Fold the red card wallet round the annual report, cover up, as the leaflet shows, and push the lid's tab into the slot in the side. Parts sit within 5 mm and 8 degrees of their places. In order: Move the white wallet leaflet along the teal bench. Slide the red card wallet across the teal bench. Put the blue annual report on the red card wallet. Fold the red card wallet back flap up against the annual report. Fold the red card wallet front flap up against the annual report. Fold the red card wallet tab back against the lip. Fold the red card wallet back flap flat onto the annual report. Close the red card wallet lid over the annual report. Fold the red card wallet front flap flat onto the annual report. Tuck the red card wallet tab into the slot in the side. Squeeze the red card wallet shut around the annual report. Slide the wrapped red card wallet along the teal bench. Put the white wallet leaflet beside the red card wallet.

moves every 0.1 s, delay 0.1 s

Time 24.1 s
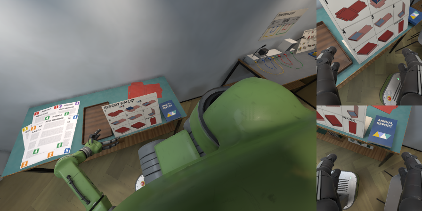C556 R552667320457574552575497566126t518426647i518574647m482574647r482426647e507628262 L416675307528563572594499465126t518574647i518426647m482426647r482574647e456645212 E465556

hold
L500500499 E510500
E535499
R501499499 E567499
E591498
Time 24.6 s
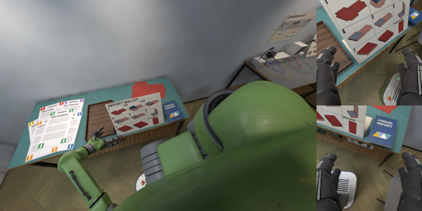C555 R559667316461574555580497560126t518426647i518574647m482574647r482426647e509628262 L422675313534563570591499458126t518574647i518426647m482426647r482574647e454645215 E470555

E598498
E583498
E552499
hold
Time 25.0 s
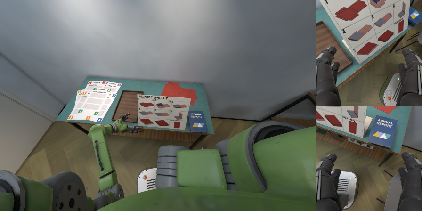C555 R586667287485574565597497526126t518426647i518574647m482574647r482426647e520628256 L458675337558563552568499426126t518574647i518426647m482426647r482574647e451646234 E492555

hold
hold
hold
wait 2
R502493520497498502500 L512481506496505499500t500497500i500504500m500504500r500496500
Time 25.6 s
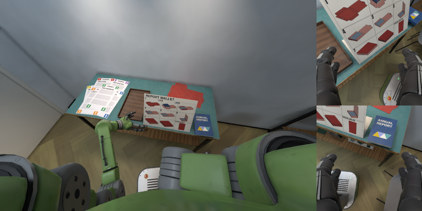C555 R588667282488574566598497520126t518426647i518574647m482574647r482426647e521628255 L464675339560563549564499423126t518574647i518426647m482426647r482574647e451646236 E495555

R504486542494496503500 L524463512492509498500t500491500i500509500m500509500r500491500
R505483550492496503500 L529456515491511497500t500488500i500512500m500512500r500488500
R505483550492496504500 L529456515490512497500t500490500i500511500m500511500r500489500
R505483551493496504500 L529456515490512497500t500493500i500511500m500511500r500489500
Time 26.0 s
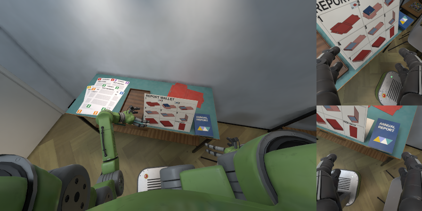C555 R590662297483579559597503525126t518426647i518574647m482574647r482426647e527630246 L472663343566565537555490417115t518565647i518435647m482435647r482565647e448644248 E495555

R505483551494496504500e546500509 L529456515491512497500t500494500i500511500m500511500r500489500
R505482550494496504500 L528456515491512497500t500495500i500511500m500511500r500489500
R505482549493496503500 L528456514490512497500t500494500i500511500m500511500r500489500
R504482550493496503500 L528456514490512497500t500493500i500511500m500511500r500489500
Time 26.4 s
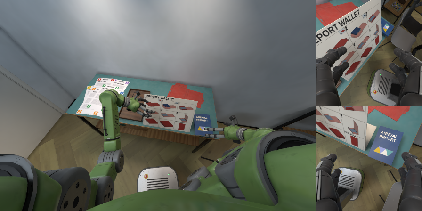C555 R591656318474584548595512530126t518426647i518574647m482574647r482426647e546629249 L484645349574566515539476411092t518556647i518448647m482448647r482552647e446636270 E495555

R504482550493496504500 L528456514491511497500t500492500i500504500m500504500r500496500e507467547
R504482549493496504500 L527457514491511496500t500491500i500505500m500505500r500495500e509465544
R504483545494496503500 L527457514491511496500t500491500
R502488528 L527456513491511497500t500500499i500506500m500506500r500494500
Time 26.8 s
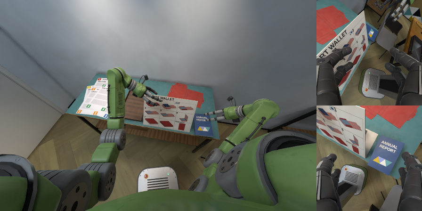C555 R593649340466587536591521535126t518426647i518574647m482574647r482426647e563621265 L497626355577563492522461411075t518547647i518457647m482457647r482543647e449621290 E495555

R500494508499500500500 L526460511492510497500t500490499i500521497m500521497r500479497e513448532
R499497498 L515474505495506498500t500497500i500501500m500501500r500499500
R499498496501500500500 L503490498
Li500490501m500490501r500510501
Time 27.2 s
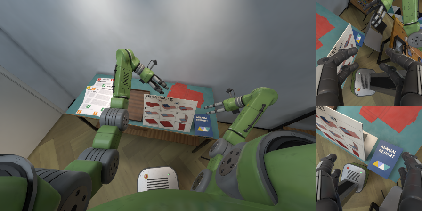C555 R593646346464588532590524536126t518426647i518574647m482574647r482426647e567617271 L507611359577558474508450414052t518538646i518470646m482470646r482530646e453601302 E495555

hold
hold
hold
L499500500
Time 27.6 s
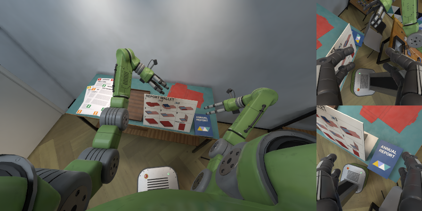C555 R593646347464587533590524536126t518426647i518574647m482574647r482426647e568617272 L507611359577558474508450414063t518540647i518461647m482461647r482539647e454601303 E495555

R499499499
L498500498
hold
hold
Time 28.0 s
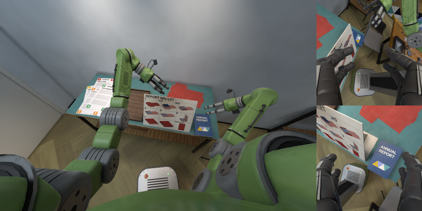C555 R593646347464587533590524536126t518426647i518574647m482574647r482426647e567617271 L507611359577558474508450414063t518540647i518461647m482461647r482539647e453601303 E495555

hold
L499499499 B503501497
B511504487
B523507473
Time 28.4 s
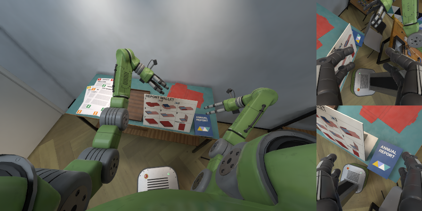C555 R593646347464587533590524536126t518426647i518574647m482574647r482426647e568617272 L507611359577558474508450414063t518540647i518461647m482461647r482539647e453602304 E495555

B533510460
B541512452
B545514448
B545513448
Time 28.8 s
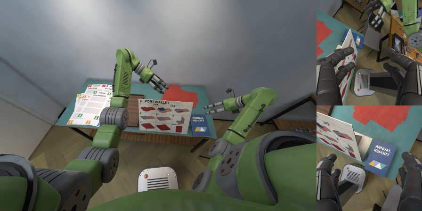C555 R593646348464587533590524536126t518426647i518574647m482574647r482426647e567617273 L506611360577558474508451413063t518540647i518461647m482461647r482539647e453602305 E495555

B540512453
B532510461
B522507473
B510503487
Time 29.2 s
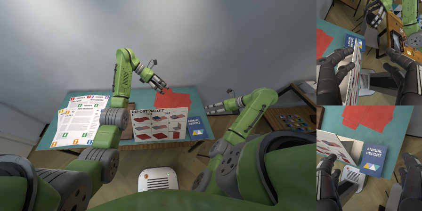C555 R594647345464588532590524536126t518426647i518574647m482574647r482426647e568617269 L507611358577558474508450414064t518540647i518461647m482461647r482539647e454601300 E495555

hold
hold
hold
hold
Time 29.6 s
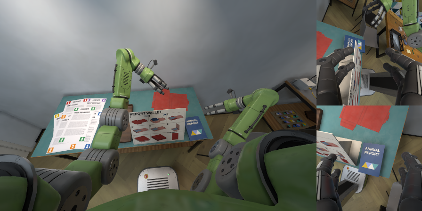C555 R593646346464587533590524536126t518426647i518574647m482574647r482426647e567617271 L507611359577558474508451413064t518540647i518461647m482461647r482539647e453602303 E495555

hold
hold
hold
hold
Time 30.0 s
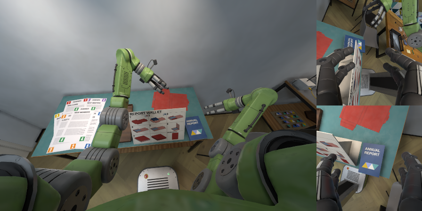C555 R593646347464588532590524536126t518426647i518574647m482574647r482426647e568617271 L507611359577558474508450414064t518540647i518461647m482461647r482539647e453601303 E495555

hold
hold
R499501499 L499502499
R499507500e501508502 L498507500e500507502
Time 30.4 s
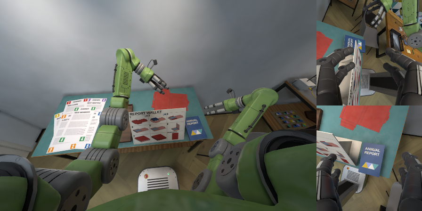C555 R593646347464587533590524536126t518426647i518574647m482574647r482426647e567617272 L507611359577558474508450414064t518540647i518461647m482461647r482539647e453601303 E495555

R499514500e501515501 L498513500e500514501
R498519499e500520501 L499519499e500519501
R499523499e500522500 L499523498e500522500
R499525498e500523500 L499525498e500524500
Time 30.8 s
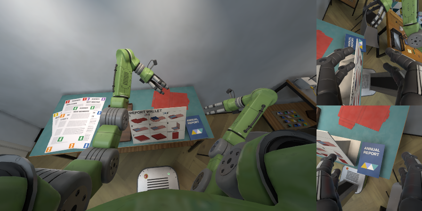C555 R593647347464587533590524536126t518426647i518574647m482574647r482426647e568619271 L507611359577558474508450414064t518540647i518461647m482461647r482539647e453603303 E495555

R499523498e500523501 L499523498e500523501
R499522499e500524501 L499522498e500522501
R499521499e501523501 L499521498e500522501
R499521499e500523501 L499522499e500522501
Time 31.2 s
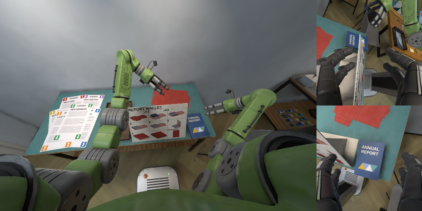C555 R593648347464587533590524536126t518426647i518574647m482574647r482426647e567618271 L507612359577558474508450414064t518540647i518461647m482461647r482539647e453602303 E495555

R499521499e500522501 L499522499e500522501
R499520499e501521501 L499520499e500521501
R499520498e500521501 L499520498e500521501
R499520498e500522501 L498521498e500521501
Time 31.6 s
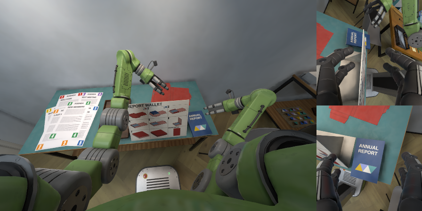C555 R593648347464587533590524536126t518426647i518574647m482574647r482426647e567618271 L507612359577558474508450414064t518540647i518461647m482461647r482539647e453602303 E495555

R499520499e501522501 L498521498e500521501
R499519499e501521502 L499519499e500520502
R499519499e501520501 L499518499e500520502
R500515499e501518501 L499515499e500518502
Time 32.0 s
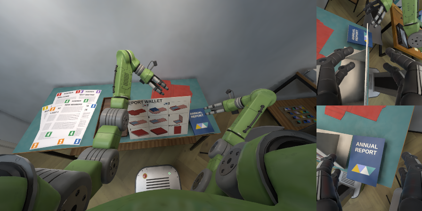C555 R593648347464587533590524536126t518426647i518574647m482574647r482426647e567618271 L507612359577558474508450414064t518540647i518461647m482461647r482539647e453602303 E495555

R499510499e501513502 L499510498e500513502
L499504498
hold
hold
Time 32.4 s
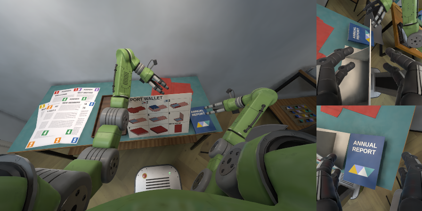C555 R593647347464588533590524536126t518426647i518574647m482574647r482426647e568617271 L507611359577558474508450414064t518540647i518461647m482461647r482539647e453602303 E495555

hold
hold
Re500501501 L499511493t500497500i500503500m500503500r500497500e499506493
L499521486t500491500i500508500m500508500r500492500e500515486
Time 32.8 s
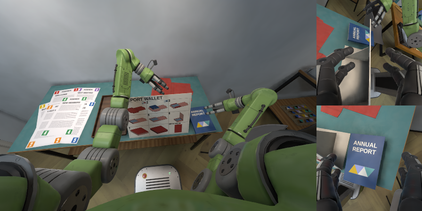C555 R593647347464587533590524536126t518426647i518574647m482574647r482426647e568618271 L507612359577558474508450414063t518540647i518461647m482461647r482539647e453602303 E495555

L499525483t500488500i500512500m500512500r500488500e499520484
L499523484t500488500i500512500m500512500r500488500
L499519487t500495500i500505500m500505500r500495500
L499513491t500491498i500512497m500512497r500488497
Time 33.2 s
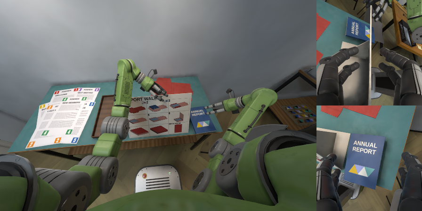C555 R593647347464587533590524536126t518426647i518574647m482574647r482426647e568618272 L507622353577558474509451414039t518527647i518472647m482472647r482528647e453610297 E495555

L499507495t500497500i500502500m500502500r500498500
Lt500496499i500506499m500506499r500494499
Lt500487496i500518494m500518494r500482494
Lt500497501i500503501m500503501r500497501
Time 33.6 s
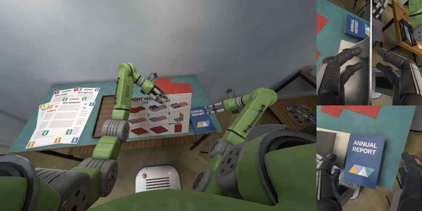C555 R593647347464587533590524536126t518426647i518574647m482574647r482426647e568618272 L507625351577558474508450414027t518522646i518478646m482478646r482522646e453612294 E495555

Lt500498502i500501502m500501502r500499502
Lt500500502i500498503m500498503r500502503
Lt500496500i500503501m500503501r500497501
Lt500495500i500505500m500505500r500495500
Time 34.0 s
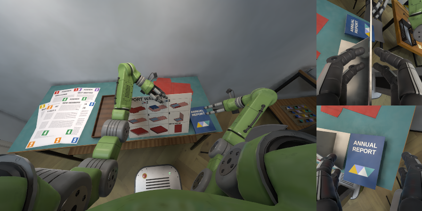C555 R593647347464587533590524536126t518426647i518574647m482574647r482426647e568618272 L507625351577558474508450414016t518516647i518484646m482484646r482516646e453612294 E495555

Lt500495500i500505500m500505500r500495500
Lt500495500i500505500m500505500r500495500
Lt500495500i500505500m500505500r500495500
Lt500501500i500505500m500505500r500498500
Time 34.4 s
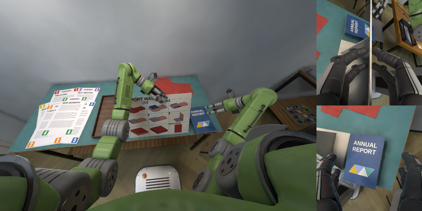C555 R593647347464587533590524536126t518426647i518574647m482574647r482426647e568618272 L507625351577558474508450414005t518510647i518490647m482490647r482511647e453612294 E495555

Lt500501500i500505500m500505500r500501500
Lt500492497i500508496m500508496r500490496
Lt500481491i500522487m500522487r500474487
Lt500472484i500533476m500533476r500462475
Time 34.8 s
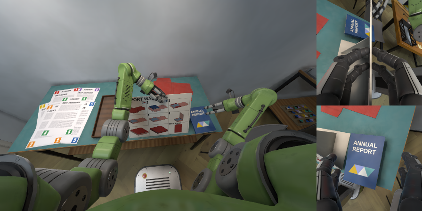C555 R593647347464587533590524536126t518426647i518574647m482574647r482426647e568618272 L507625351577558474508450414000t518509647i518494646m482494646r482509647e453612294 E495555

Lt500472483i500536474m500535474r500462473
Lr500463474
L498499498t500474484
L498498498
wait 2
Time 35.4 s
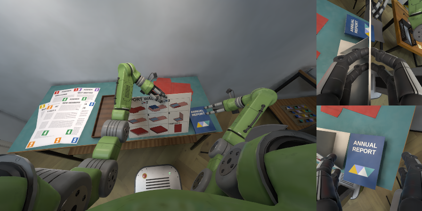C555 R593647347464587533590524536126t518426647i518574647m482574647r482426647e568618272 L507625351577558474508450414000t518507646i518495645m482495645r482507646e453612294 E495555

hold
L499495498
L499492499
L499490499
L499488499
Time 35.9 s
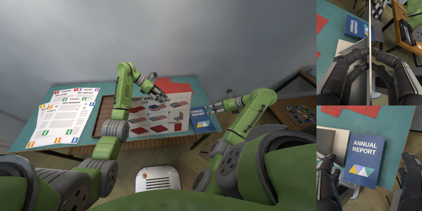C555 R593647347464587533590524536126t518426647i518574647m482574647r482426647e568618272 L507623351577558474508451413000t518507646i518495645m482495645r482507646e453612294 E495555

L499484499
L499481499
L499481498
L499482498
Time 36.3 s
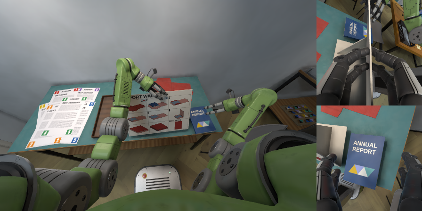C555 R593647347464587533590524536126t518426647i518574647m482574647r482426647e568618272 L507617351577558474508451413000t518507646i518495645m482495645r482507646e453608295 E495555

L499488499
L499495499
hold
hold
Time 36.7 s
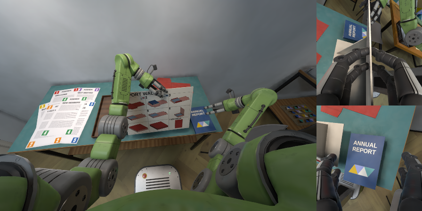C555 R593647347464587533590524536126t518426647i518574647m482574647r482426647e568618272 L507613351577558474508451413000t518507646i518495645m482495645r482507646e453605295 E495555

hold
Rt500495498i500505498m500505498r500495498
Rt500486492i500515493m500515493r500485493
Rt500478485i500523486m500523486r500477486
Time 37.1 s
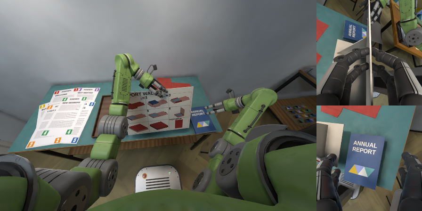C555 R593647347464587533590524536126t518425646i518575646m482575646r482425646e568618272 L507613351577558474508451413000t518507646i518495645m482495645r482507646e453605295 E495555

Rt500478483i500523484m500523484r500477484
hold
Rt500494494
hold
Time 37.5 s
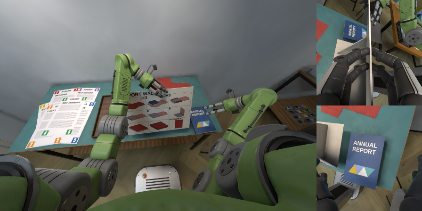C555 R593647347464587533590524536126t518400629i518599631m482599631r482401631e568618272 L507613351577558474508451413000t518507646i518495645m482495645r482507646e453605295 E495555

hold
L481497503499494500500
L464495508499488500500
L457494509499486500500
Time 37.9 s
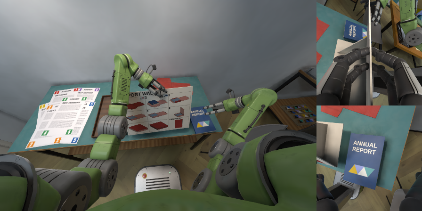C555 R593647347464587533590524536126t518399627i518602629m482602629r482398629e567618271 L504612352578558477511450414000t518507646i518495645m482495645r482507646e451605295 E495555

L456494509499486500500
L456495510498487500500
L455496510498487500500
L452497510499487500500t500473482i500534475
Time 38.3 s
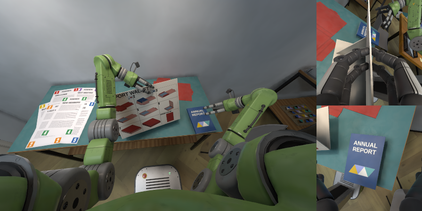C555 R593647347464587533590524536126t518399627i518602629m482602629r482398629e568618272 L485610357582557493529449419000t518507646i518495645m482495645r482507646e443605291 E495555

L449498510499488500500
L447498510499488500500
R497499501 L447498510499488500500
R485502516502502499500 L447499509499488500500e479490498
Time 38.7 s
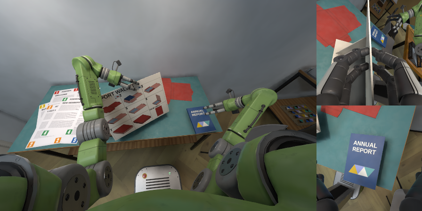C555 R593647347464587533590524536126t518399627i518602629m482602629r482398629e568618272 L463610362582557508543448426000t518507646i518495645m482495645r482507646e433604290 E495555

R472504531504504498500e496509504 L447499510499487500500e479489498
R466505538505505497500e493504504 L447498510499487500500e478493500
R465505539506505497500 L447498510499488500500
R465505539506505497500 L448499509499488500500
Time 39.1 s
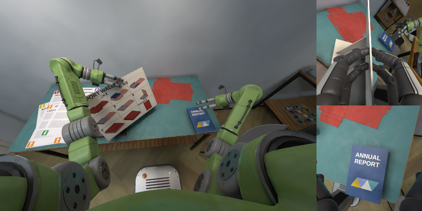C555 R583648359468587538592520532126t518399627i518602629m482602629r482398629e564620274 L440609368580556522555447436000t518507646i518495645m482495645r482507646e424600289 E495555

R465504539506505497500 L449498508499487500500
R466505539506505497500 L449498505499486501500
R466505539506505498500 L448498501499486501500
R466505539506506498500 L448499496500486500500
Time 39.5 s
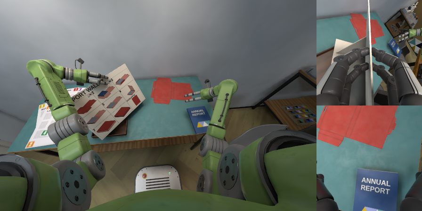C555 R569650376475585546595514527126t518399627i518602629m482602629r482398629e559622279 L417609372574556536566446449000t518507646i518495645m482495645r482507646e414597289 E495555

R465505539506506497500e493501509 L448499493500485500500e480504490
R465504539506505497500 L448499491500484501500
R465504540506505497500 L449498489500484501500
R466505540506505498500 L449498489500484500500
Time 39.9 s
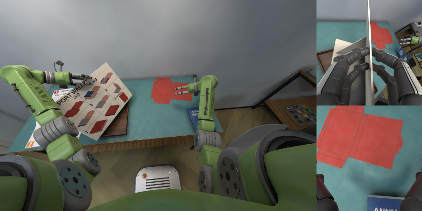C555 R554652394481582554598509520126t518399627i518602629m482602629r482398629e554621286 L394608370565556551576446464000t518507646i518495645m482495645r482507646e405597285 E495555

R466506539506505498500 L449499489500484500500
R466505539506505497500 L449499489500485500500
R466504539506505497500 L450498489500485500500
R466505539507505498500 L450498489499484501500i500534477m500535475
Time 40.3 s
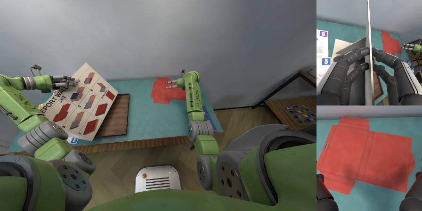C555 R539655412489579560599504514126t518399627i518602629m482602629r482398629e548618297 L370609366551556565582446482000t518507646i518495645m482495645r482507646e397596280 E495555

R469504536506505498500 L451499489499485501500
R481502522504503498500 L459502490500488500500
L469506492500491500500
L478508493500494501500
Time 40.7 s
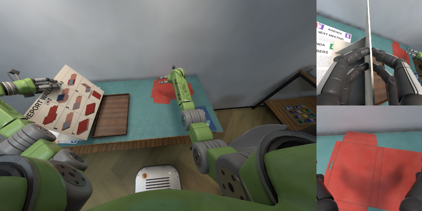C555 R527657426495575566600500507126t518399627i518602629m482602629r482398629e541612308 L349610362537556574584445500000t518507646i518495645m482494645r482507646e390593276 E495555

L484510493500497501500
R502499499 L486511494500498500500
L487511495500498500500
L492507496
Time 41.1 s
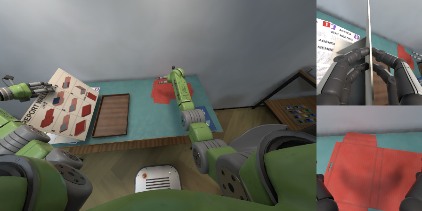C555 R527657427495574567600500507126t518399627i518602629m482602629r482398629e540613308 L339614360532556576584446504000t518507646i518495645m482495645r482507646e386592275 E495555

hold
hold
hold
hold
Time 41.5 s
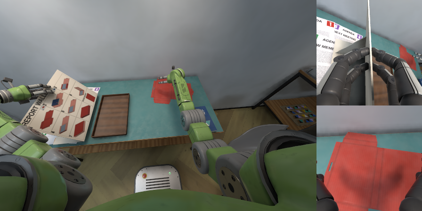C555 R527657427495574567600499507126t518399627i518602629m482602629r482398629e541613308 L337617359531556577584446505000t518507646i518495645m482495645r482507646e385592274 E495555

L502498499499500499500
R501499499 L503498499
R502499498 L504498498500500499500
L504497498
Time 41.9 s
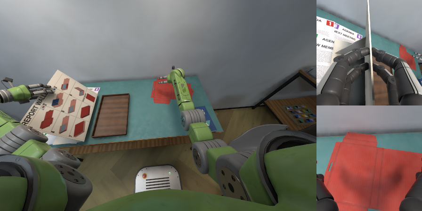C555 R527657427495574567600500507126t518399627i518602629m482602629r482398629e541613308 L337617359531557576584446505000t518507646i518495645m482495645r482507646e385592275 E495555

hold
hold
R501499499
L501500499
